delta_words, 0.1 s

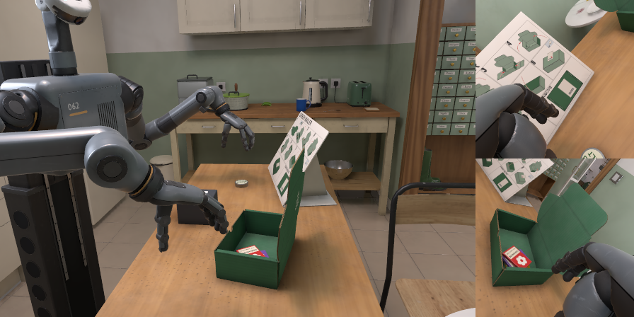R -103 332 589, 11 99 7, 85 -13 51, 94, tips 17 -9 123, 29 101 125, 6 102 125, -18 102 121. L -17 352 1300, 0 100 0, -92 0 39, 90, tips 17 7 124, 28 -98 126, 6 -101 125, -17 -100 121. Base. Camera 522, -1 30 95, 100 3 0

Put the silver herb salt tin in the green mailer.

R right 0 open 1t500499500i500500500m500500500r500500500 L right 8 down 45 near 2 tipaway 0 close 9t500495500i500500499m500504500r501505500 B500500500
